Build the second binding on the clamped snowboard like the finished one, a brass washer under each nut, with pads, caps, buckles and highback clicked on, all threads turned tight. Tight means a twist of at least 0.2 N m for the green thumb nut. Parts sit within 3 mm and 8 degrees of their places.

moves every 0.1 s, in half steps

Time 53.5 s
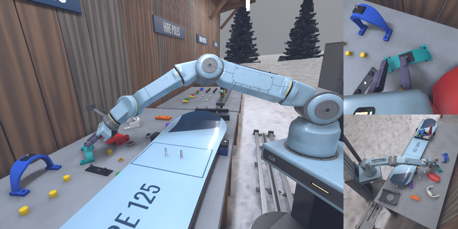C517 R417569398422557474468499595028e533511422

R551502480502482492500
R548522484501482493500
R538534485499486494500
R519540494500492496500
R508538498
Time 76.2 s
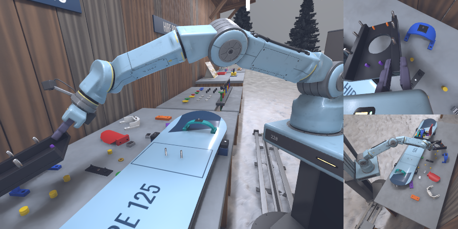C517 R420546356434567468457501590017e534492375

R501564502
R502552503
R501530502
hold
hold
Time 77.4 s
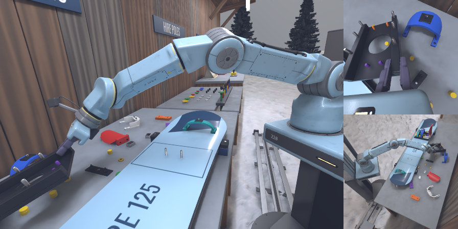C517 R420555356434567468457501590017e532497376

R500498500
hold
R497500490
R490504471498504501500
R488508454498506501500
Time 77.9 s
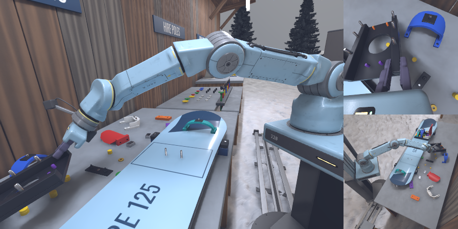C517 R419556352433568469459501591017e532499374

R486508448498508504500
R485508449498508504500
R485506449498506504500
R487510457498504504500
R491514473497504502500
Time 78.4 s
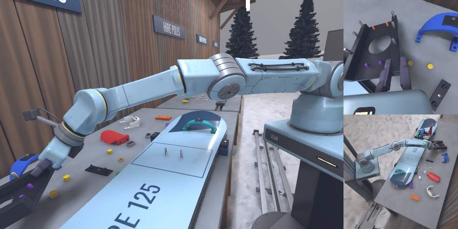C517 R416559339430566473464500593017e531514369

R494520485
R497522495
R498518505498498501500
R499504514500494500500
R501498522500492496500
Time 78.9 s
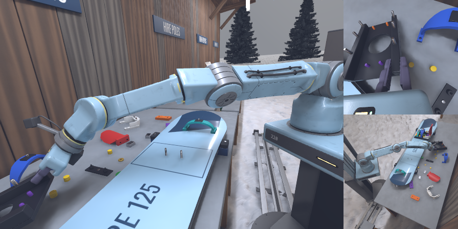C517 R415563340430566471462500592017e530519371

R503498526502490495500
R502498524502490495500
R504498523502492495500
R504498523502492495500
R503496526504492495500
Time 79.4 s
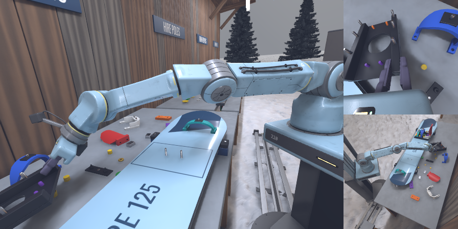C517 R416562346436568466454501589017e529517376

R503494530504490495500
R507490537505488493500
R512488541506490490500
R521484541507492489500
R533480534506500487500
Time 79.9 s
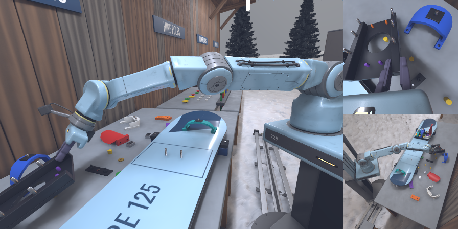C517 R419559356445575464446500584017e528512381

R542478522506508487500
R544480509506512487500
R546482499505514488500
R545482495503516489500
R546482492503516489500
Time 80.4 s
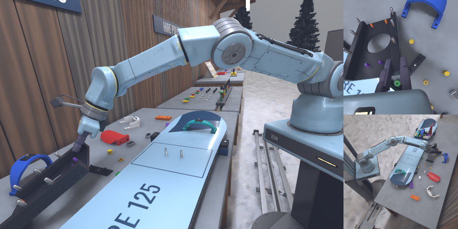C517 R431554358450583476457501590017e535493371

R544482496503508489500
R542484506503498489500
R538488522504492491500
R535492533502490495500
R534496536
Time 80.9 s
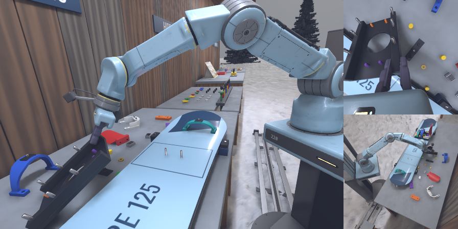C517 R441551363457587478454500589017e541482368

R536500528498504501500
R539502517498510501500
R535502510497512502500
R531502510497512502500
R529502507498512501500
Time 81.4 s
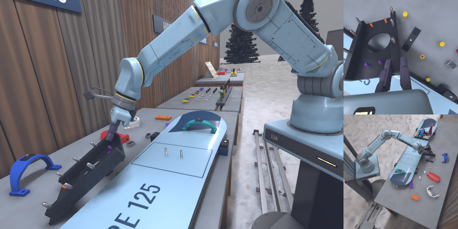C517 R450552367453586480463501593017e547472368

R529502502499512503500
R529502502499512503500
R522494502498510501500
R506482499
R495466498
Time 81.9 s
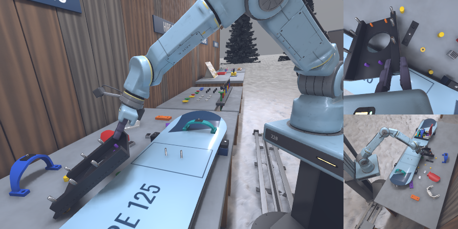C517 R455550368451586484471501596017e552467365

R492456498
R495462498
hold
hold
R500498500
hold
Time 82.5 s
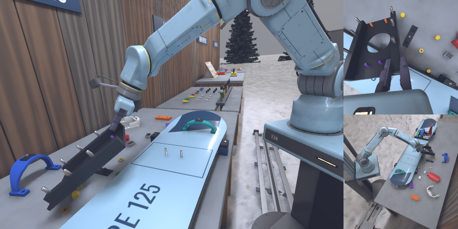C517 R454544367451586484471501596017e553466364

R490500487498498508500
R470504464495494516500
R456508442494492522500
R448510433496492525500
R445508428495494528500e480538486
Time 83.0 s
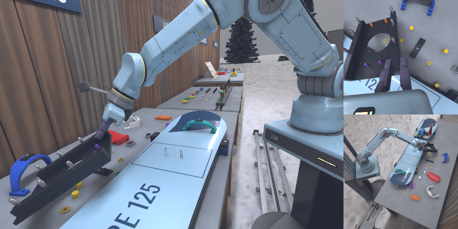C517 R445546357439577480466498594017e550470363

R443506424494496531500e480540489
R446504425493500532500e479538496
R451502434491506528500e477538499
R454502443492512526500e477542497
R458504455493516520500e481546488
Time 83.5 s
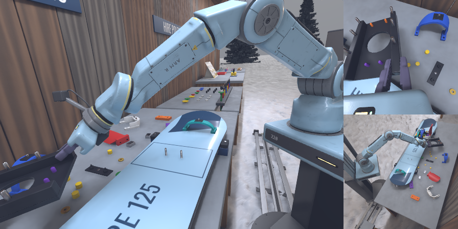C517 R432548338421557479471495596017e545482360

R467506466495520515500e481542490
R474508474493522508500e478536510
R478510482493522504500e472534520
R485512495495524498500
R493520499494524494500
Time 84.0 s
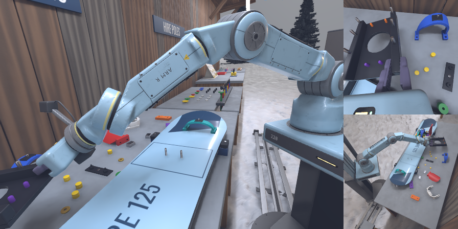C517 R426552333415552495493498600017e539491363

R499522503495522491500
R504522507496520489500
R507520505496516489500
R507516505497512490500
R505508504
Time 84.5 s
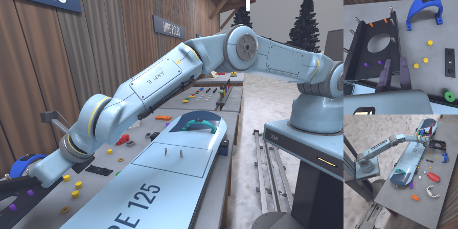C517 R427558335422562508510500599017e536498365

hold
hold
hold
R487510501498504501500
R475520505498508501500
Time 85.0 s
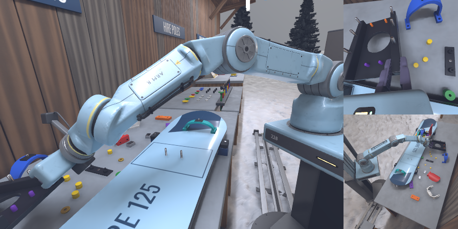C517 R426559335422562509512500599017e535500365

R472528507498510501500
R478524506498508501500
R488526502
R492524502499502503500
R497512511499504503500
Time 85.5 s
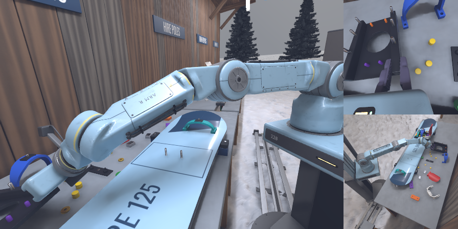C517 R421566337423562514518501598017e533517365

R498506522498508501500
R501500530499512498500
R499500535500514500500
R499498542500514500500
R500498553500516500500
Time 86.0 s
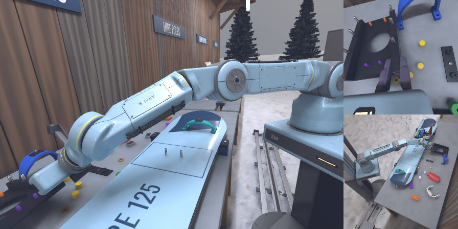C517 R421567345425562521528501596017e532515367

R504498555498518501500
R509498552499516503500
R517496550501514502500
R524496546501512502500
R527496540499508503500
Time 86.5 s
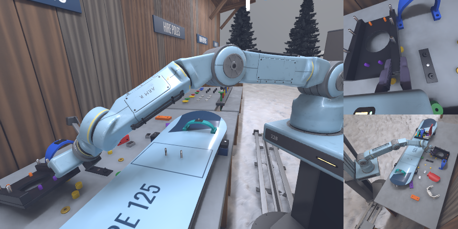C517 R424567359429563532541501591017e532505370

R526498534499506503500
R523498528500506500500
R519498521500506500500
R508490507
R500482488
